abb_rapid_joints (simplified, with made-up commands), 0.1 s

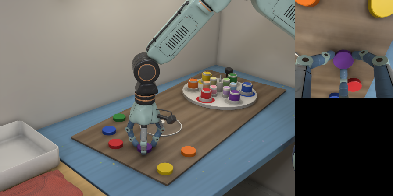R joints -39 41 91 -9 40 -22, 401 348 22, 0 0 -100, 39 92 0, 42, tips 0 -31 146, 25 14 146, -24 14 146. Torso joints 230. Base. Camera -228 1122 628, 57 -71 -41, -78 -63 1
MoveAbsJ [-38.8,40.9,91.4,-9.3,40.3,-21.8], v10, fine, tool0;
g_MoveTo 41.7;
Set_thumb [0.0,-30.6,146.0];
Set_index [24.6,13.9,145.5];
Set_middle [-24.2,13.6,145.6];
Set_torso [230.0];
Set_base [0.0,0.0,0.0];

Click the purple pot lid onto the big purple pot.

MoveAbsJ [-38.8,40.9,91.4,-9.2,40.0,-22.0], v10, fine, tool0;
g_MoveTo 25.1;
Set_thumb [0.0,-15.9,141.2];
Set_index [7.7,4.5,138.2];
Set_middle [-7.3,4.2,138.2];
